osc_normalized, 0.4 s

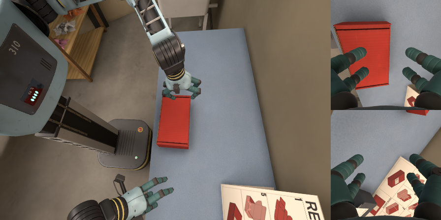R 465 -281 132, 57 24 -78, 57 57 59, 73, tips 19 -44 131, 19 46 131, -19 46 131, -19 -46 132. L 534 69 161, 17 -1 -98, 98 -3 17, 56, tips 19 36 119, 19 -36 119, -19 -37 119, -19 36 119. Base. Camera 547 -218 682, -14 38 -91, 99 8 -12

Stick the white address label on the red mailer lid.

[-0.026, -0.413, -0.036, 0.137, -0.227, -0.537, 0.14, 0.000, 0.046, 0.000, 0.000, -0.058, 0.000, 0.000, -0.058, 0.000, 0.000, 0.058, 0.000, 0.002, 0.001, -0.001, 0.000, 0.000, 0.000, 0.01, 0.000, 0.000, 0.000, 0.000, 0.000, 0.000, 0.000, 0.000, 0.000, 0.000, 0.000, 0.000, 0.000, 0.000, 0.000]
